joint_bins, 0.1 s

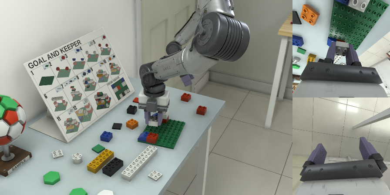R joints -48 1 3 86 25 -66 1, -100 -194 684, -37 36 -85, 37 90 22, 94. L joints 8 65 -75 118 26 -58 -45, 185 322 827, 0 0 -100, -92 40 0, 31. Torso joints 523. Base. Camera 393 1302 1492, -16 -85 -50, -98 19 -1

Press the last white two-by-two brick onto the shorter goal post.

128 128 128 128 128 128 128 255 130 129 127 122 132 134 118 1 128 128 128 128
